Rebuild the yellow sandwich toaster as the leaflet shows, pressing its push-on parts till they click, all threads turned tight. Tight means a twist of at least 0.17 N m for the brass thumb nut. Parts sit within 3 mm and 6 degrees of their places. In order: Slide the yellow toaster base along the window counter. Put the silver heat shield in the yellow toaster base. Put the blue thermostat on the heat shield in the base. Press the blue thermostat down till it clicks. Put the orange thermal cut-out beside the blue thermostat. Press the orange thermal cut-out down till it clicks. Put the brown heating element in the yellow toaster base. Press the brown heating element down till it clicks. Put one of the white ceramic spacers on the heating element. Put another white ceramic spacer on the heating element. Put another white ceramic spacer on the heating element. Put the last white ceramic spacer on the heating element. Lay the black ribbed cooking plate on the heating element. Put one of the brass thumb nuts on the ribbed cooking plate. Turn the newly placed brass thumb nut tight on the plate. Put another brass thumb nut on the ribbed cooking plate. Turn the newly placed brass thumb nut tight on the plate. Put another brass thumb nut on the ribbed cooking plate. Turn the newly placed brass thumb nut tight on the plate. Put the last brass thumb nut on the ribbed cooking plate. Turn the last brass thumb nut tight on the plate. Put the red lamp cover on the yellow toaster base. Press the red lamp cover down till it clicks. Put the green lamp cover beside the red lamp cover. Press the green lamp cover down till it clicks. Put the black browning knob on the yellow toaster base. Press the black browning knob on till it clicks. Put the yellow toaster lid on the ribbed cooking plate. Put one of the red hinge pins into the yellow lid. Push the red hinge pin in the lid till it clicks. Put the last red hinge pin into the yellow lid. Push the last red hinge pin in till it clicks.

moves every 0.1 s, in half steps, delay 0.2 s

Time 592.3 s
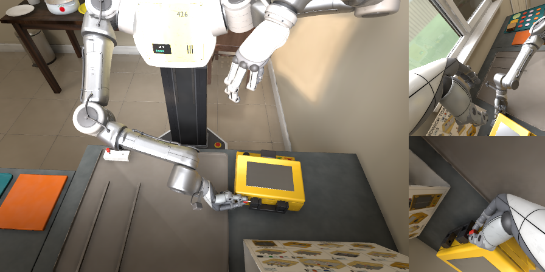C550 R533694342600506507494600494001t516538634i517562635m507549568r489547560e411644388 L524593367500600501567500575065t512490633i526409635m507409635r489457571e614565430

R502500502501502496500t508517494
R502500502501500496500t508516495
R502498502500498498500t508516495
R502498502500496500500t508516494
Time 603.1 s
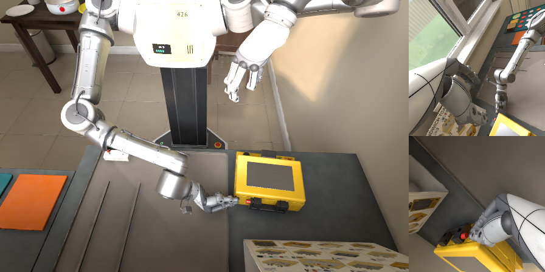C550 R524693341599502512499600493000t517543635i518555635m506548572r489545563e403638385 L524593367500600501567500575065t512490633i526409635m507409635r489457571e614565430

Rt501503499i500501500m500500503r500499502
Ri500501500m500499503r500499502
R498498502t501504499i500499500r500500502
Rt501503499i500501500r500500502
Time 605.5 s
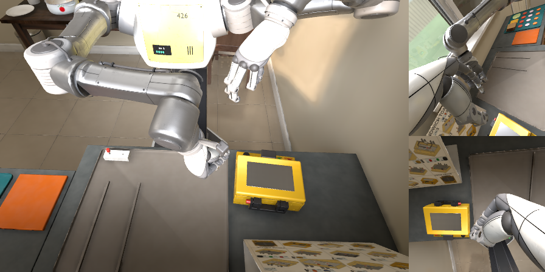C550 R512628344559551563469586460000t517544634i519556636m506548574r489545566e415581374 L524593367500600501567500575065t512490633i526409635m507409635r489457571e614566430

R424462545482470511500i500496499
R420470550480470511500
R415472552478468509500
R415474552481468507500e424468519
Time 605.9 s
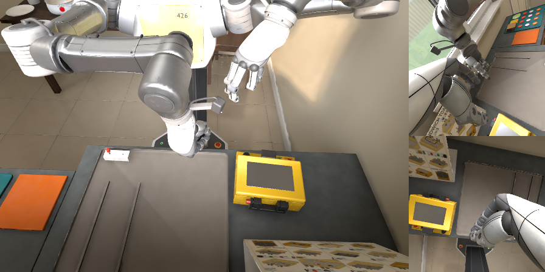C550 R499617351539564566471577442000t517543634i519556636m506548574r489545566e406571375 L524593367500600501567500575065t512490633i526409635m507409635r489457571e614566430

R416474550481470507500
R416474548479470507500
R414474544479468507500
R415474538479468505500i501498499
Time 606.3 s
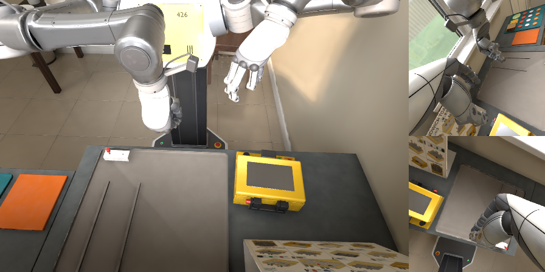C550 R481612362521576561482565426000t517543634i518555636m506548574r489545566e390564380 L524593367500600501567500575065t512490633i526409635m507409635r489457571e614565430

R418476534479470503500
R419474530480470501500
R419474524480470499500
R420476520478470499500
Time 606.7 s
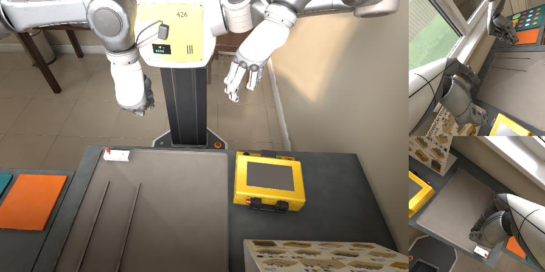C550 R463608369506586550498551414000t517542634i519554635m506548574r489545566e373560387 L524593367499600501567500575065t512490633i526409635m507409635r489457571e614565430

R421476516478470499500t501504499
R423476513480470497500
R424476507481470495500
R425476503479470493500i500501500
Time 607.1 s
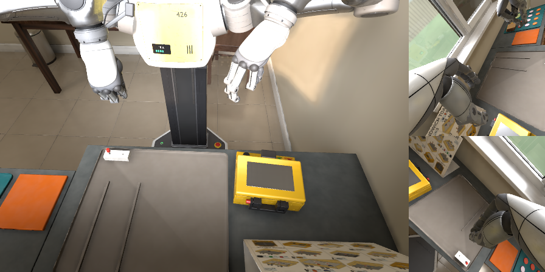C550 R445603373497594535518535408000t517542634i519554635m506548574r489545566e355560399 L524593367499600501567500575065t512490633i526409635m507409635r489457571e614565430

R427476499479470493500t501504498
R428476497481472493500
R428478497481472493500e440508590
R430478497481472493500
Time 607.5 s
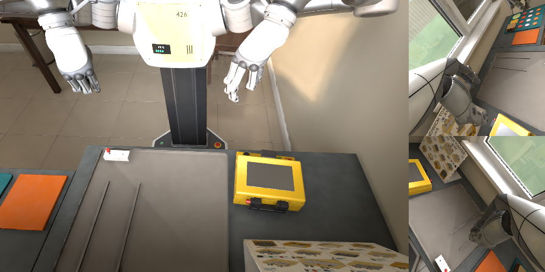C550 R428597372495598517543517411000t517541634i519553635m506548574r489545566e335563419 L524593367500600501567500575065t512490633i526409635m507409635r489457571e614565430

R441480499483476493500
R456486499487482494500
R474492498492488497500
R490496500t501504499i500502500
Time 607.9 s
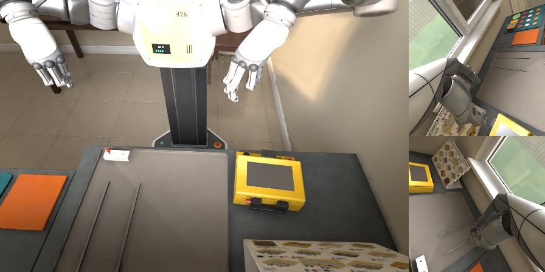C550 R415594371498600504558504419000t517541633i519553635m506548574r489545566e327564434 L524593367500600501567500575065t512490633i526409635m507409635r489457571e614565430

R500498500500500500500i500502500
R502498502i500502500
Ri500502500
Ri500502500
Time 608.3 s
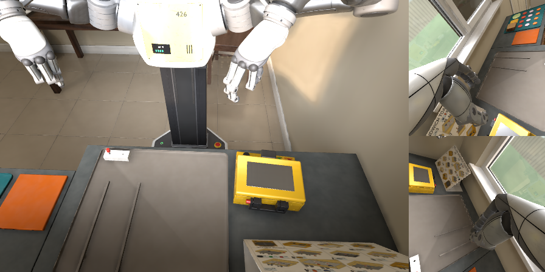C550 R412593370500600501562501422000t517541634i519553635m506548574r489545566e326564439 L524593367500600501567499575065t512490633i526409635m507409635r489457571e614565430

Ri500502500
R501500504i500502500
Rt501503499i500502500
Ri500502500
